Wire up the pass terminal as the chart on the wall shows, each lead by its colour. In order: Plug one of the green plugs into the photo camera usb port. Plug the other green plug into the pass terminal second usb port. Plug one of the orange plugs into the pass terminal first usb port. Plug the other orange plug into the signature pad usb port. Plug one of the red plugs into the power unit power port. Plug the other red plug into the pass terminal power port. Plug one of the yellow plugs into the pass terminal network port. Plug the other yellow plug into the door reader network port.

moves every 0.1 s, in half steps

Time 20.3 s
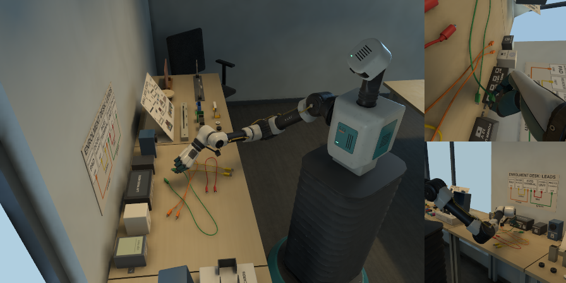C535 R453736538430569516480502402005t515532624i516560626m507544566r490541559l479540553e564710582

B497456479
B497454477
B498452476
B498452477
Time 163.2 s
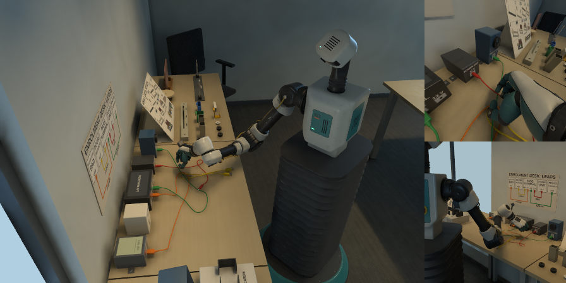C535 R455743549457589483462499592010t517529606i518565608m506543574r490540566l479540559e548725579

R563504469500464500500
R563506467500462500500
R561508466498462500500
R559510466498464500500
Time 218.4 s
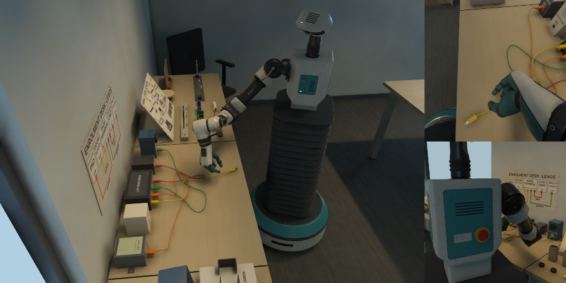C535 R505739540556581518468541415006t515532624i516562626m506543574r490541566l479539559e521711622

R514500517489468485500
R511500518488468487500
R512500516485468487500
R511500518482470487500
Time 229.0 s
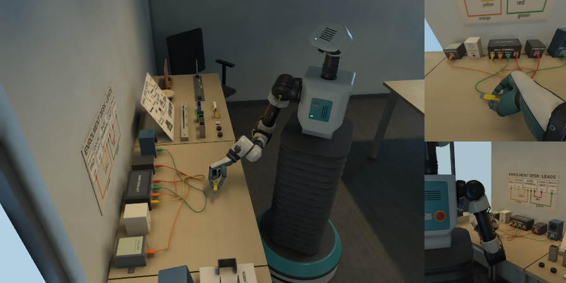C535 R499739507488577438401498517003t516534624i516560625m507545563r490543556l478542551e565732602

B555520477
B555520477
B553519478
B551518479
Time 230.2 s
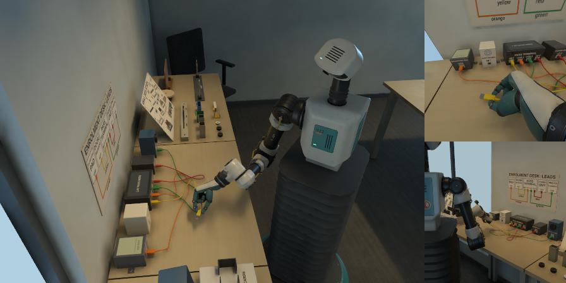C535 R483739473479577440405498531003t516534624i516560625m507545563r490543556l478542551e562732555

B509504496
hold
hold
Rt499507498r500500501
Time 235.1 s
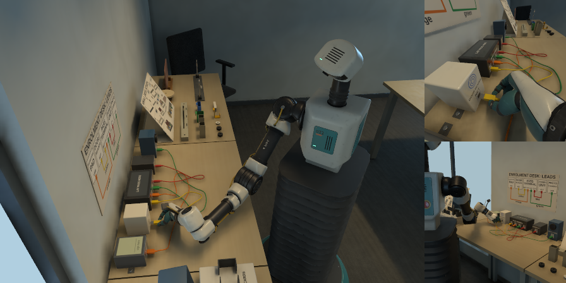C535 R442749467434576500497498600003t515535624i515560625m507545563r490543556l478542551e534717493

R497496503
R498496499
R498496499
R498496499
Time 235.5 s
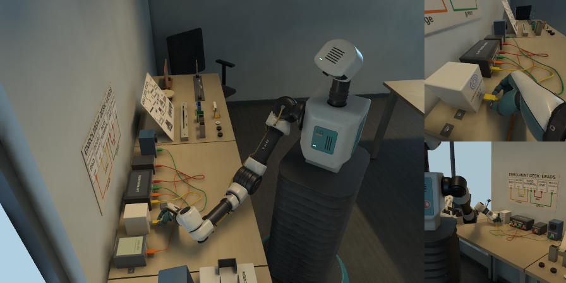C535 R440748467434575500497498600003t515535624i515560625m507545563r490543556l478542551e534716492

R497496501
R496496500
R496496500
R494496500t501509497i501491497
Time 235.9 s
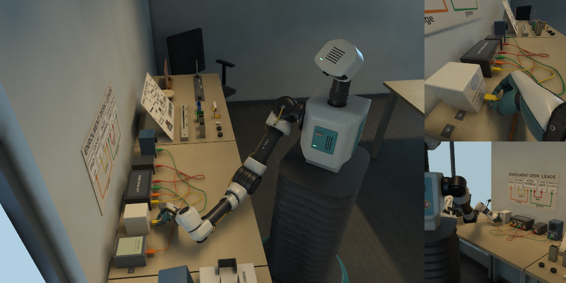C535 R440749467435576500498498600003t514535624i515561625m507545563r490543556l478542551e533715492

R494496500t502510497i502489497
R494496498t502512496i502487496
R494496498499500502500t503513496i502485495
Rt504514495i503483494
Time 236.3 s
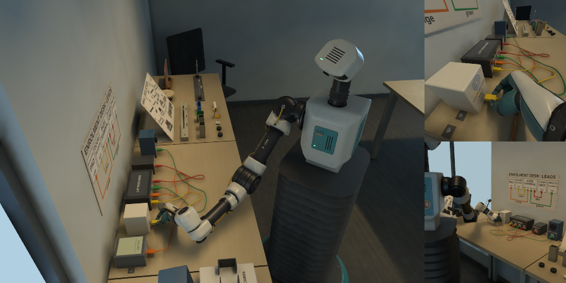C535 R439749467434575500498498600002t514536624i515561626m507545563r490543556l478542551e532714491

Rt503515495
hold
hold
R499496497t505523491i505474489
R496496494t505529486i506468484
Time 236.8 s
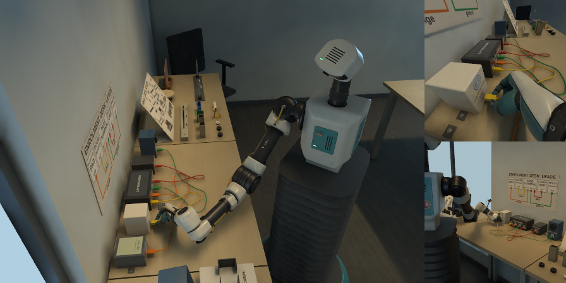C535 R439749467434575500498498600001t514537623i515561625m507545563r490543556l478542551e532714491

Rt506529486
R493496495t506530486i507467483
R493496495t506529486
R491494496
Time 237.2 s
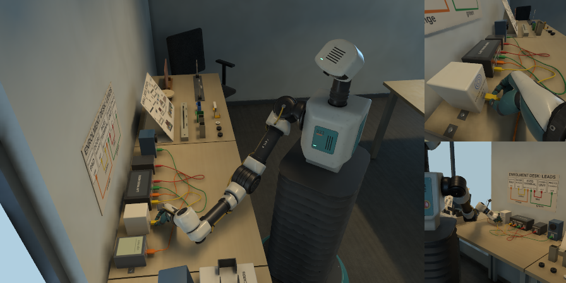C535 R438749466434576500498498600000t514538623i515561625m507545563r490543556l478542551e532713490

R491496496
R490496494
hold
hold
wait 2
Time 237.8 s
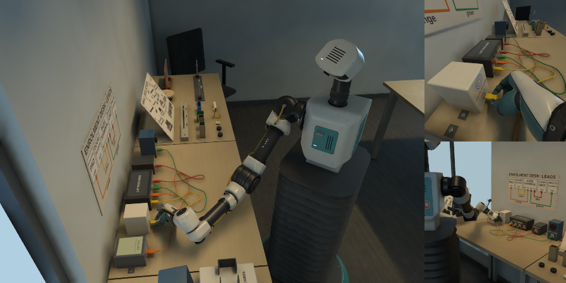C535 R438749466435576501499498600000t514538623i515561626m507545563r490543556l478542551e531712490

R489496496
R487496495
R485496494
R483496494
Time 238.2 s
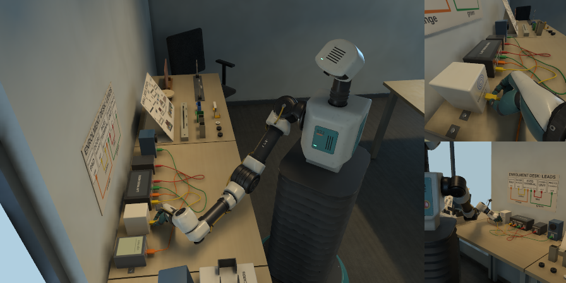C535 R437749466435576501499498600000t514538623i515561626m507545563r490543556l478542551e530712489

Rt505529486m500500499
R490496494
hold
hold
R494498498
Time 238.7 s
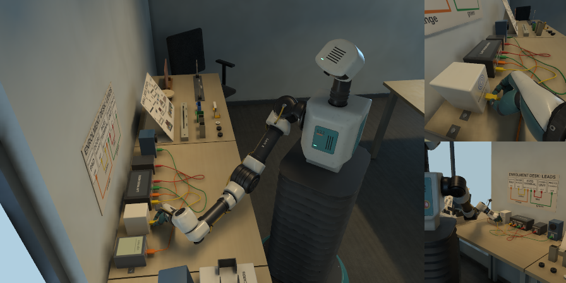C535 R437748466435576501499498600000t513538623i515561626m507545562r490543556l478542551e530711489

R499498502
R503498503
R504496501
R500496500
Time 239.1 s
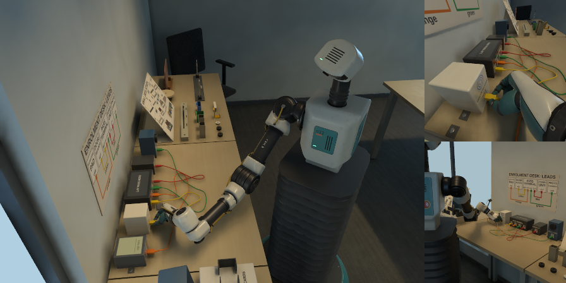C535 R437748466434575500498498600000t514537623i515561625m507545562r490543556l478542551e531713490

R498496499
R496496499
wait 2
R499498497t503523490i505475489
Rt501508497i501491497
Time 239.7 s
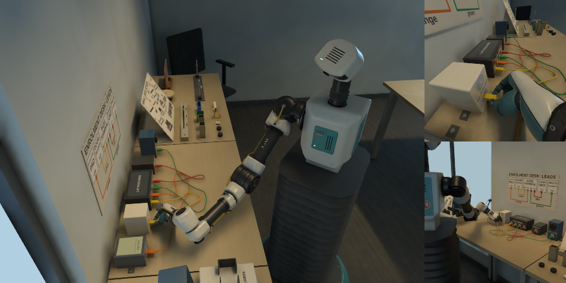C535 R437748466434575500498498600001t514538623i515561626m507545562r490543556l478542551e531712490

R501496496t500499500i500501500
Rt500497500i500503500
R503490499t500495500i500504500
R504480500t501492501i500503500m500499505r500499502l501498502
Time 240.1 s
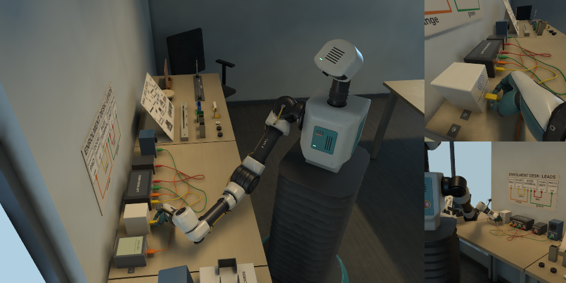C535 R437748466434575500498498600006t514534623i515566626m507545562r490543556l478542551e531712490

R510472502i500503499m500499504r500498506l500499503
R518466503i500500499m499499509r500499504l501498506
R531464503i500499500r500499503
R537468504m499500504r500500502l500500502
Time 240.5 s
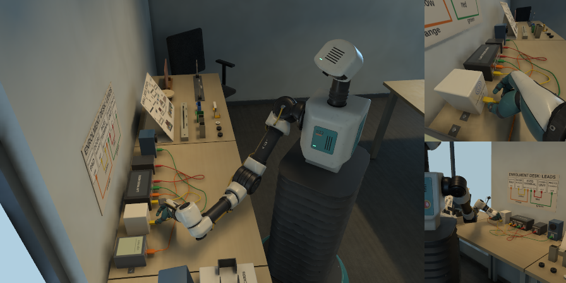C535 R441741466434575499498499600012t515528624i515567625m506543571r490541561l479539557e533715492

R526480504m500500502l500500502
Rm500500502r500500502
Ri500499500r500500502l501499503
Rm500500502r500500502
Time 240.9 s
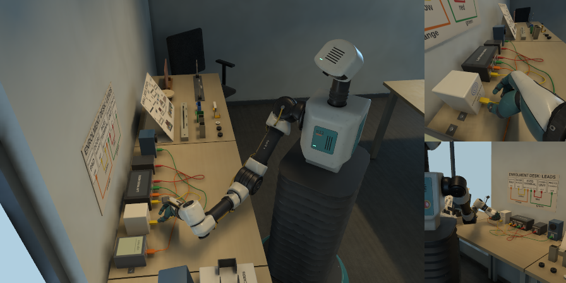C535 R443740466434575500498498600011t515528624i515566626m506543573r490541564l479539559e535717492

R502494501r500500502
hold
Rr500499501
Rr500499501
R504494500t500494500i500505500
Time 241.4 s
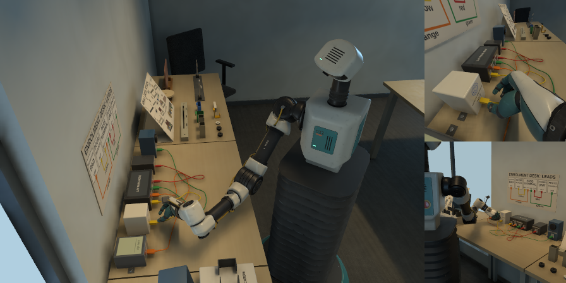C535 R443740466434575500498498600011t515528624i515566626m506543574r490540566l479539560e535717492

R516478502t500482500i500517500
R533462504t500481500i499519500
R550452504
R558452505i500506499
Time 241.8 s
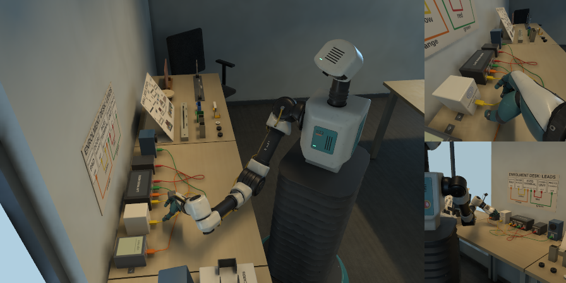C535 R451732467434575499497499600039t515510624i515585626m506543574r490540566l479539560e538719493

R554456506
R545464505
R537472504
R528478504
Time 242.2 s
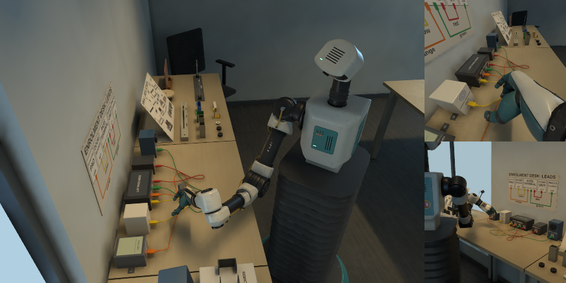C535 R459726468434575499497499600041t515508624i515585625m506543574r490540566l479539560e543722493

R516486502
hold
hold
R502496501
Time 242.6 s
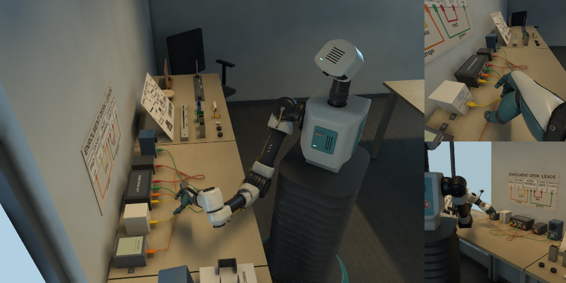C535 R460725468434575500498498600041t515508624i515585625m506543574r490540566l479539560e544722493

hold
hold
hold
hold
